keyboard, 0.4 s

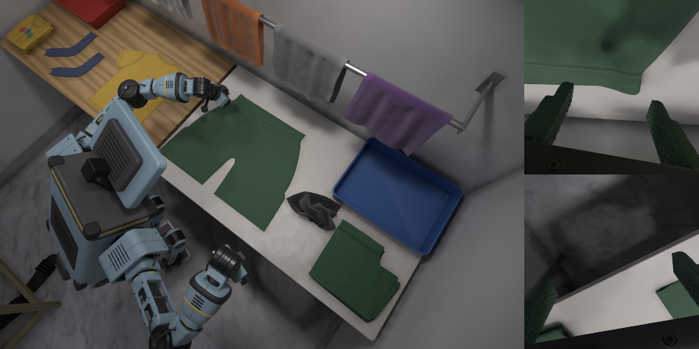R -141 1071 63, 0 100 0, -59 0 80, 110. L -200 1183 820, 45 84 30, -56 0 83, 70. Base. Camera 1267, -4 94 35, 100 5 0

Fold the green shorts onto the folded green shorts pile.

R> a1 f9 w5 i2 e1 j2
